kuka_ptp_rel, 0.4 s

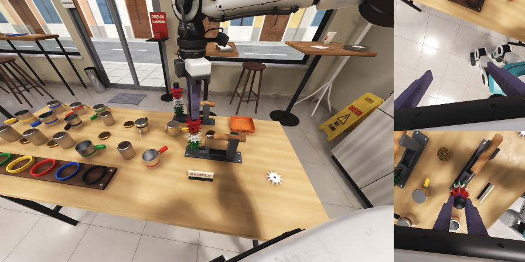R joints 132 22 -123 82 -50 83 136, 494 -133 1063, 0 0 -100, -100 0 0, 26. L joints 21 141 12 102 -32 107 -163, 255 360 1240, 0 0 -100, 0 -100 0, 128. Torso joints 334. Base. Head -19 42. Camera 149 -27 1309, 70 -24 -67, -32 -95 0

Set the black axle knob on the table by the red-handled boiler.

R: PTP_REL {A1 -2.90, A2 1.47, A3 4.70, A4 -0.01, A5 -3.78, A6 2.47, A7 -27.94}
R: GRIP(0.0)
